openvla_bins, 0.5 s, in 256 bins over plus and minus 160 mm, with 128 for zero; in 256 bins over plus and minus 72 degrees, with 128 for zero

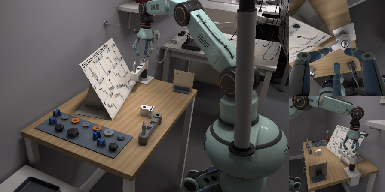R -3 -242 1628, -7 91 40, 97 -3 25, 46, tips 0 -32 146, 27 16 146, -25 15 145. Base. Camera 1529, 5 -88 -48

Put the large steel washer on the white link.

110 148 39 131 113 120 95 128 126 129 130 130 129 125 130 129 128 128 128
